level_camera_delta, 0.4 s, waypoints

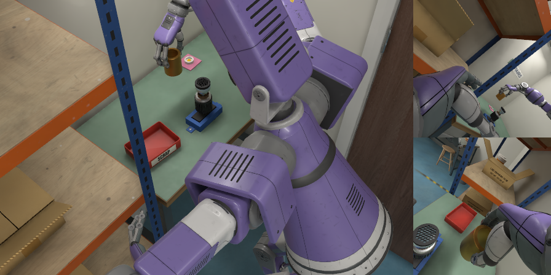R -135 945 1111, 0 100 -1, -64 0 -77, 51, tips 14 13 124, 24 79 125, 6 80 126, -11 43 56. L -125 939 517, 47 3 88, 88 8 -47, 96, tips 15 12 123, 21 -106 124, 4 -106 125, -13 -107 122. Base. Camera 1170, -2 77 64, 100 3 0

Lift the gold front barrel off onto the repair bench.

R460589523501523500485t502517498i499492499m500492499r500500500 L500500500 B500500500
